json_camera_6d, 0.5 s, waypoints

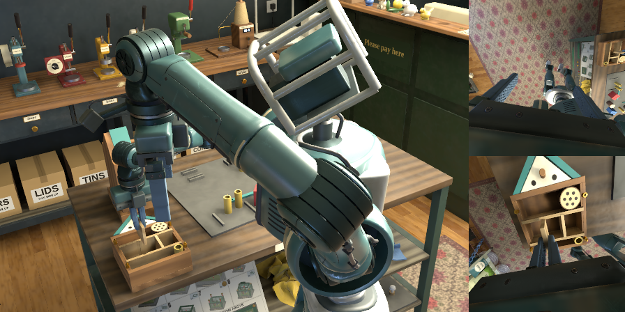R -253 181 1345, 5 88 47, 88 -26 39, 7. L -106 52 756, 5 88 48, -9 -47 88, 110. Base. Camera 935, -5 -88 -48
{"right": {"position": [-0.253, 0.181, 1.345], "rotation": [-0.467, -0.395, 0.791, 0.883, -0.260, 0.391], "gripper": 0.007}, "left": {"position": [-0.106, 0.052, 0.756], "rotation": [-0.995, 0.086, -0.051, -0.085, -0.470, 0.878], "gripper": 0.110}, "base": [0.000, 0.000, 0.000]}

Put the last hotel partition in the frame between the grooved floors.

{"right": {"position": [-0.257, 0.187, 1.340], "rotation": [-0.467, -0.397, 0.790, 0.883, -0.259, 0.392], "gripper": 0.000}, "left": {"position": [-0.105, 0.052, 0.756], "rotation": [-0.995, 0.086, -0.050, -0.085, -0.471, 0.878], "gripper": 0.110}, "base": [0.000, 0.000, 0.000]}
